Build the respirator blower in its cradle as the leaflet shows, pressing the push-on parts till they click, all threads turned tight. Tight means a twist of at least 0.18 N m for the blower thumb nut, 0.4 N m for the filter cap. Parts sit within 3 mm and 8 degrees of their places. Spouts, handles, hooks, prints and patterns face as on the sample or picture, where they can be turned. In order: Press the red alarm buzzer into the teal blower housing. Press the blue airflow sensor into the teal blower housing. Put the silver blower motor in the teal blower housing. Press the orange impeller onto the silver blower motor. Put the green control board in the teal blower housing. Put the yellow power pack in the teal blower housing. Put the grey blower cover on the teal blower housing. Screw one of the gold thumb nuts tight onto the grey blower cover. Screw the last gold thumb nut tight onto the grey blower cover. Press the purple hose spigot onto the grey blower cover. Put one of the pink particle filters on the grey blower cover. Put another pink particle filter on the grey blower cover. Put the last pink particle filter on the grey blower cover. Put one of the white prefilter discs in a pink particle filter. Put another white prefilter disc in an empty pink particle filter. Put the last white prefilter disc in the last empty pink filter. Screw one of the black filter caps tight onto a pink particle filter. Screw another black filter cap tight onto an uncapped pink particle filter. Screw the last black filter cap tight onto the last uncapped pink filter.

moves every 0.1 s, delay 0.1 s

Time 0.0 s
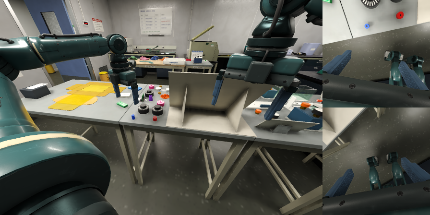C533 R551540309500600499582499443110e591498247 L461559358500600500582500443110e402510311 E534533

hold
R500498500 L500498500
R500491500e500491500 L500491500e500491500
R500483500e500482500 L500483500e500482500
R500476500e500477500 L500476500e500477500
R500473500e499477500 L500473500e501476500
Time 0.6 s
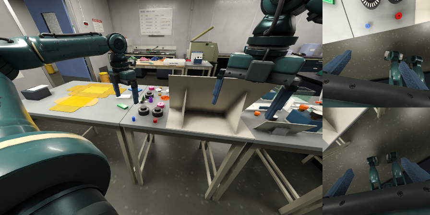C533 R551540309500600499583499443110e590499247 L461559358500600500582500443110e402511311 E534533

R500475500e499478500 L500475500e501477500
R500479500e500479500 L500479500e500479500
R500480500e500479500 L500480500e500479500
R500480500e500479500 L500480500e500479500
R500484500e501481500 L500484500e499481500
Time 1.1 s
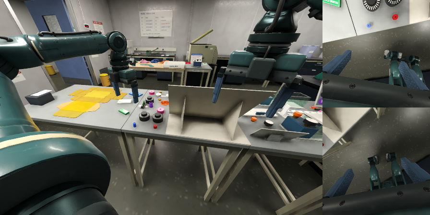C533 R551539309500600499583500444110e590497247 L461558358500600500582500443110e403509311 E534533

R500492500e502488500 L500492500e499489501
hold
hold
hold
hold
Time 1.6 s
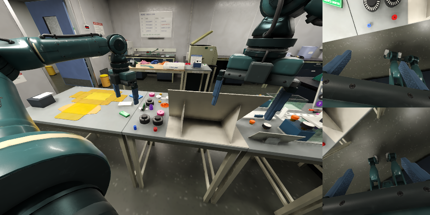C533 R551540309500600499582499443110e591498247 L461559358500600499582500443110e402510311 E534533

hold
B500500503
B500500509
B500500517
B500500525
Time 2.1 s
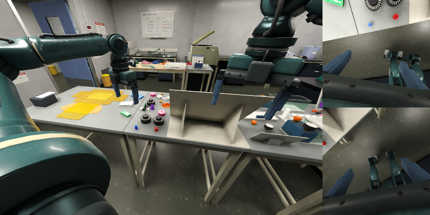C533 R551540309500600499583500444110e591498247 L461559358500600500582500443110e403510312 E534533

B500500532
B500500539
B500500546
B500500552
B500500558
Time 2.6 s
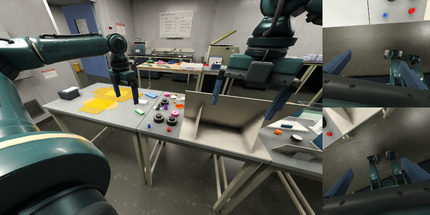C533 R551540309500600499583500444110e591498247 L461559358500600500582500443110e402510311 E534533

B500500564
B500500569
B500500573
B500500576
B499500580
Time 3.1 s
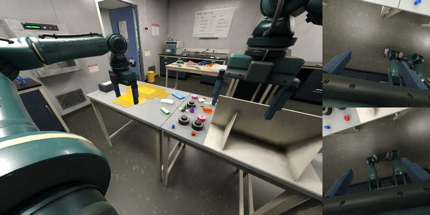C533 R551540309500600499583499444110e591498244 L461559358500600500582500443110e405510314 E534533

B499499582
B500499583
B500500583
B500500584
B500500583
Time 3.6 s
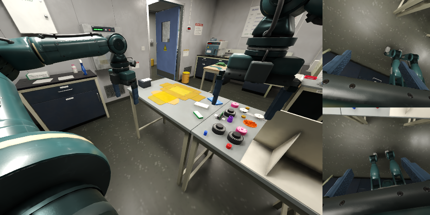C533 R551540309500600499583499443110e591498244 L460559358500600500582500443110e405510314 E534533

B500500582
B500500580
B500500577
B500500573
B500500570
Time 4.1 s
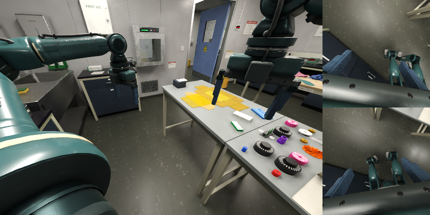C533 R551540309500600499583499444110e591498244 L461559358500600500582500443110e405510314 E534533

B500500565
B500500559
B500500553
B500500547
B500500541
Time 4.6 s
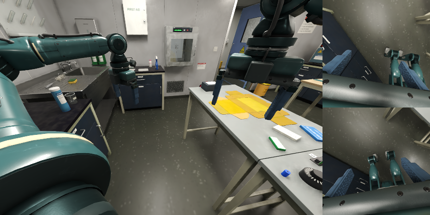C533 R551540309500600499583499444110e591498247 L461559358500600500582500443110e402510311 E534533

B500500534
B500500526
B500500518
B499500511
hold
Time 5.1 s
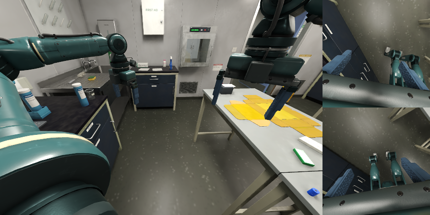C533 R551540309500600499583499444110e591498247 L461559358500600500582500443110e403510312 E534533

hold
hold
hold
hold
hold
B501501500
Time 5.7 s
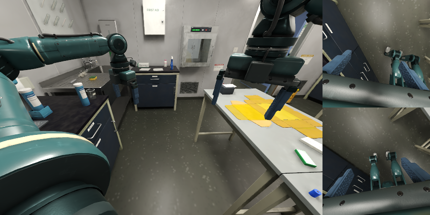C533 R551540309500600499583500444110e591498247 L461559358500600500582500443110e402510311 E534533

B502502500
B505504499
B507506499
B510508499
B512510499
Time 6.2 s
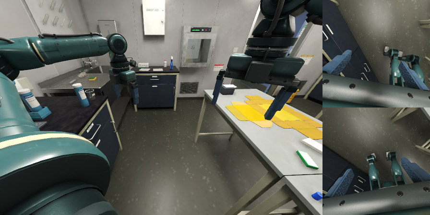C533 R551540309500600499583500444110e591498247 L461559358500600500582500443110e402510311 E534533

B514512498
B516514497
B518515497
B520517497
B522519497
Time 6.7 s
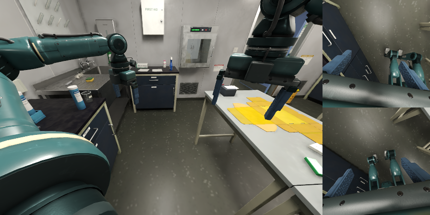C533 R551540309500600499583500443110e591498246 L461559358500600500582500443110e402510310 E534533

B525521497
B527522497
B529524496
B530526496
B532527496
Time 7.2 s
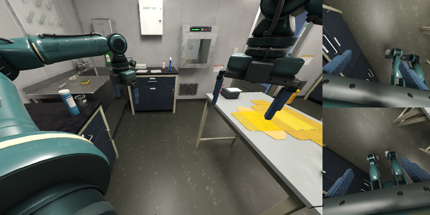C533 R551540309500600499583500444110e590498247 L461559358500600500582500443110e402510312 E534533

B534528496
B536530495
B537531495
B538532495
B539533495
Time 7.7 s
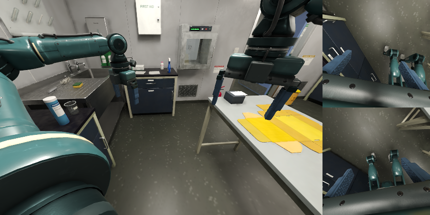C533 R551540309500600499583500444110e591498247 L461559358500600500582500443110e403510311 E534533

B541535494
B542535494
B544536494
B545537494
B546538494
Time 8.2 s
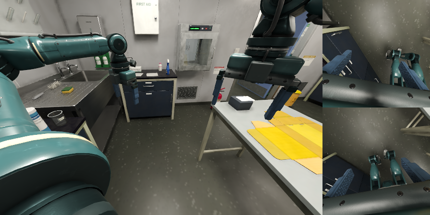C533 R551540309500600499583500444110e591498247 L461559358500600500582500443110e402510312 E534533

B546539494
B546540494
B547540494
B548540494
B549540494
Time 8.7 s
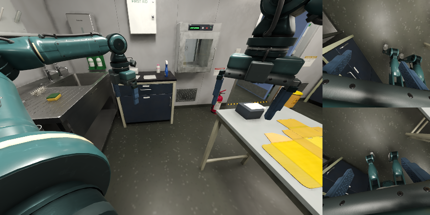C533 R551540309500600499583500444110e591498244 L461559358500600500582500443110e403510308 E534533

B549541493
B549541493
B549541493
B548540494
B548541494
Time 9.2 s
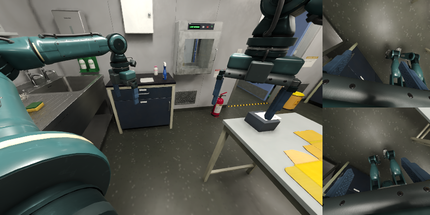C533 R551540309500600499583500444110e591498247 L461559358500600499582500443110e402510311 E534533

B548540494
B548540493
B548540494
B547539494
B546538494
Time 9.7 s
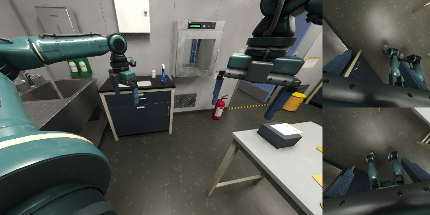C533 R551540309500600499583500444110e591498244 L461559358500600499582500443110e403510308 E534533

B545538494
B544537494
B543537494
B542536494
B541534495
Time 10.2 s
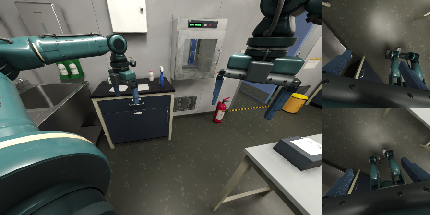C533 R551540309500600499583500444110e591498247 L461559358500600499582500443110e402510311 E534533

B540533495
B538532495
B537531495
B535529495
B533528495
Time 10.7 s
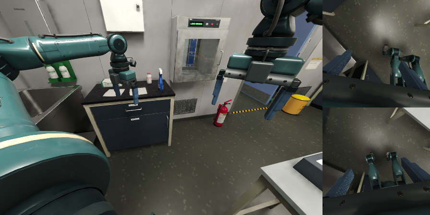C533 R551540309500600499583499444110e591498247 L461559358500600499582500443110e403510311 E534533

B532527496
B530525496
B528523496
B526522497
B524520497
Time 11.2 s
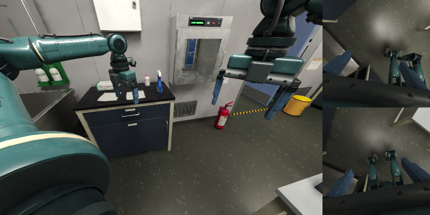C533 R551540309500600499583499444110e591498245 L461559358500600499582500443110e402510309 E534533

B522519497
B520517497
B518515498
B516513498
B513511498
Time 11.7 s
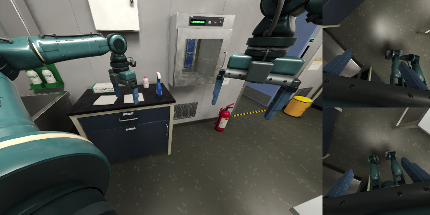C533 R551540309500600499583499444110e591498247 L461559358500600499582500443110e402510311 E534533

B511510498
B509508499
B507506499
B504503500
B502501500
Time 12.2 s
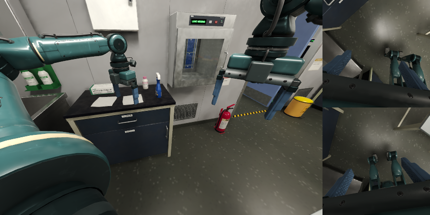C533 R551540309500600499583499444110e591498247 L461559358500600499582500443110e402510311 E534533

B501501498
B503503495
B506506490
B509509485
B512512480
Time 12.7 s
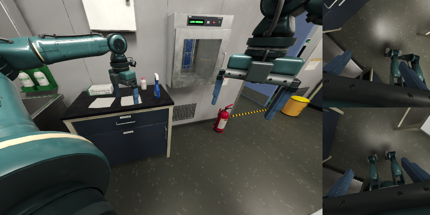C533 R551540309500600499583500444110e591498247 L461559358500600500582500443110e402510312 E534533

B515514476
B518517472
B520519468
B522521463
B525523459
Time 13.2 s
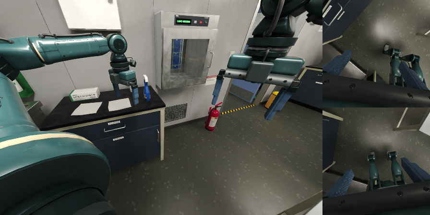C533 R551540309500600499583500443110e591498247 L461559358500600499582500443110e402510309 E534533

B528526455
B530527452
B532529449
B534531446
B535532443
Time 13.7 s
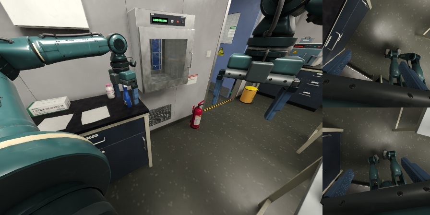C532 R551540309500600499583500443110e591498247 L461559358500600500582500443110e402510312 E534533

B537533440
B538534438
B540535437
B540536436
B541537434
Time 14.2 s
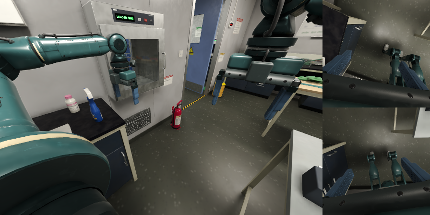C533 R551540309500600499583500443110e591498247 L461559358500600499582500443110e401510306 E534533

B542537433
B543537432
B543537433
B542538432
B541537433
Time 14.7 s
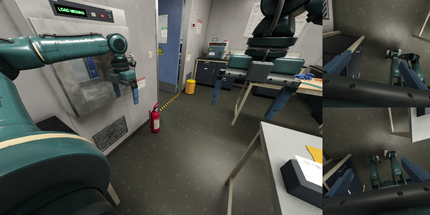C533 R551540309500600499583500443110e591498247 L461559358500600499582500443110e403510311 E534533

B541537434
B541536436
B540535437
B538534439
B537533441
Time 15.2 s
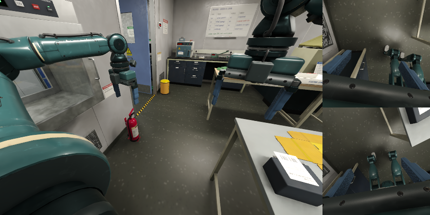C533 R551540309500600499583500444110e591498247 L461559358500600499582500443110e403510311 E534533

B535532443
B533530446
B531528449
B529527453
B527525456
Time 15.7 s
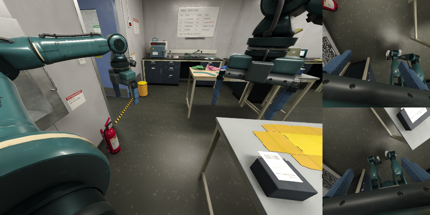C533 R551540309500600499583500444110e591498247 L461559358500600499582500443110e401510308 E534533

B525523460
B522521464
B519519468
B517516472
B514513477
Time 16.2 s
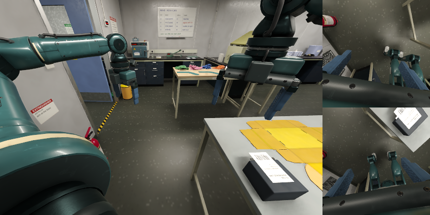C533 R551540309500600499583500443110e591498247 L461559358500600499582500443110e403510311 E534533

B511511482
B508508486
B506505491
B503502495
B501502498
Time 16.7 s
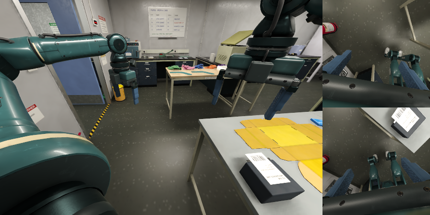C533 R551540309500600499583500444110e591498247 L461559358500600499582500443110e402510311 E534533

B501503498
B502505497
B503507494
B504510492
B505512490
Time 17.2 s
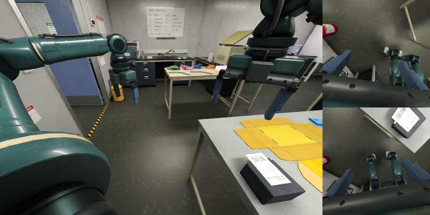C533 R551540309500600499583500444110e591498247 L461559358500600500582500443110e402510311 E534533

B506514489
B507516487
B509519485
B510521484
B510523482
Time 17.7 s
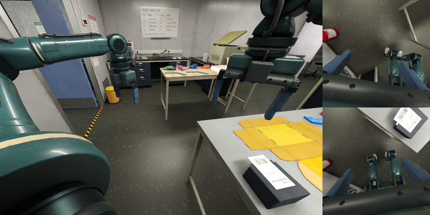C533 R551540309500600499583500444110e591498247 L461559358500600500582500443110e402510312 E534533

B510524480
B511526479
B513528478
B514529476
B514531475
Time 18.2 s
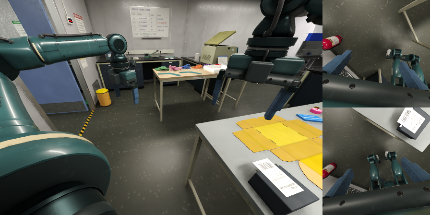C533 R551540309500600499583500443110e591498247 L461559358500600499582500443110e403510311 E534533

B514533474
B515534473
B516535472
B517536471
B517537470
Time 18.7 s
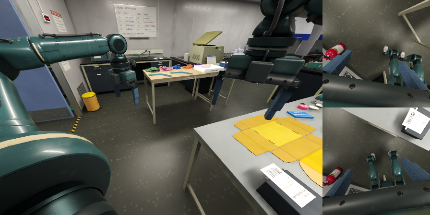C533 R551540309500600499583500444110e591498246 L461559358500600500582500443110e403510309 E534533

B517538469
B518538469
B518539469
B518539468
B518540468
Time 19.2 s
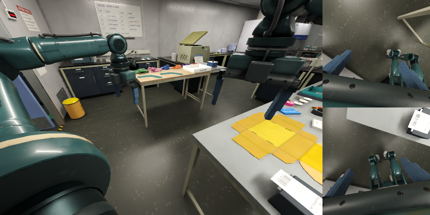C533 R551540309500600499583500443110e591498247 L461559358500600499582500443110e402510311 E534533

B519540468
B519540468
B518540468
B518540467
B518539468
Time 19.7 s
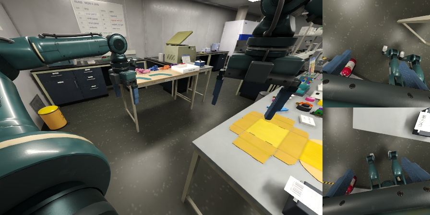C533 R551540309500600499583500443110e591498247 L461559358500600499582500443110e403510312 E534533

B518539469
B518538469
B517537470
B517537470
B516536471
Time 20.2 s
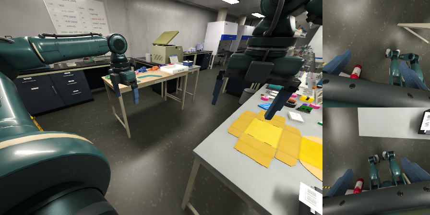C533 R551540309500600499583500443110e591498247 L461559358500600499582500443110e402510312 E534533

B516534472
B515533474
B514532475
B513530476
B513529477
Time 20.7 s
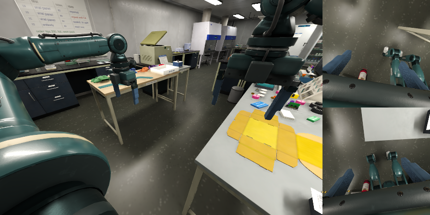C533 R551540309500600499583500444110e591498246 L461559358500600499582500443110e403510309 E534533

B512527478
B512525479
B511523481
B510522483
B508520485
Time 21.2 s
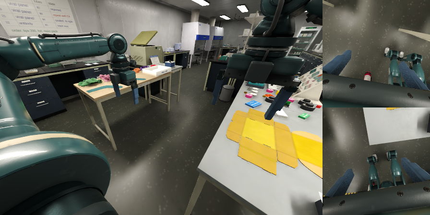C533 R551540309500600499583500444110e591498247 L461559358500600499582500443110e402510311 E534533

B507518486
B506515488
B506513489
B505510491
B504508493
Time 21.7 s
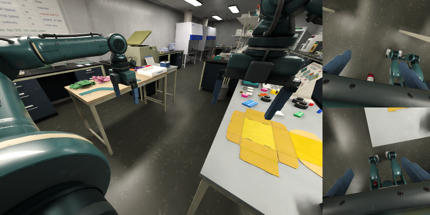C533 R551540309500600499583499443110e591498247 L461559358500600499582500443110e402510311 E534533

B503506495
B502504497
hold
hold
hold
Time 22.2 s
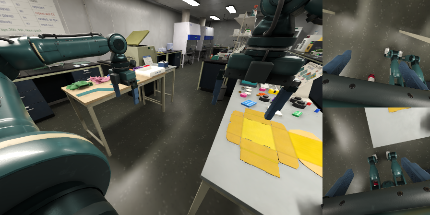C533 R551540309500600499583499444110e591498247 L461559358500600499582500443110e402510311 E534533

B500501499
B501504498
B501507497
B502511495
B502515492
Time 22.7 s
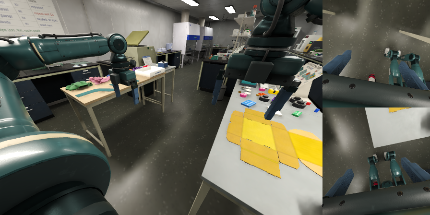C533 R551540309500600499583500444110e591498247 L461559358500600500582500443110e403510311 E534533

B503519490
B504522489
B504525488
B504528487
B505531485
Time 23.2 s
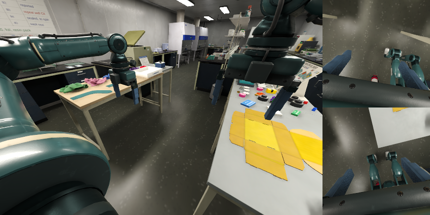C533 R551540309500600499583500444110e590498247 L461559358500600500582500443110e402510311 E534533

B506533484
B506534483
B506536482
B506537481
B506538481
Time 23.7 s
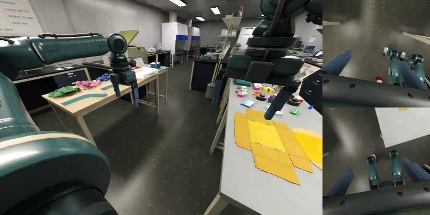C533 R551540309500600499583500443110e591498247 L461559358500600500582500443110e402510312 E534533

B507539481
B507539481
B507538481
B506537481
B506537482
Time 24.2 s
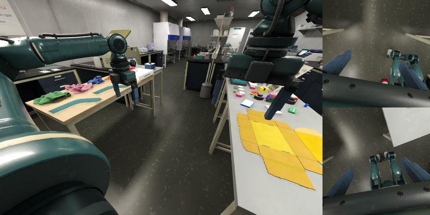C533 R551540309500600499583500443110e592498246 L461559358500600499582500443110e403510309 E534533

B506535483
B506533484
B505531484
B504529486
B504526487
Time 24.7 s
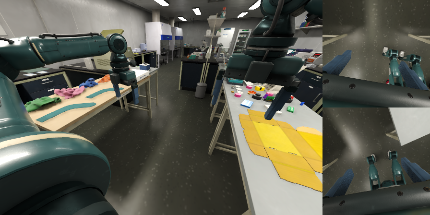C533 R551540309500600499583500444110e592498247 L461559358500600499582500443110e403510310 E534533

B504523489
B503520490
B503516492
B502512494
B501509496
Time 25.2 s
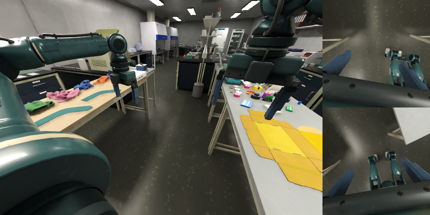C533 R551540309500600499583499443110e591498247 L461559358500600499582500443110e403510311 E534533

B501506497
hold
B503503497
B507507494
B512513491
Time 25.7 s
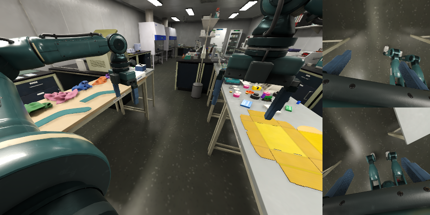C532 R551540309500600499583500444110e590498247 L461559359500600500582500443110e402510311 E534533

B517518488
B521522485
B524526482
B527529480
B530532478
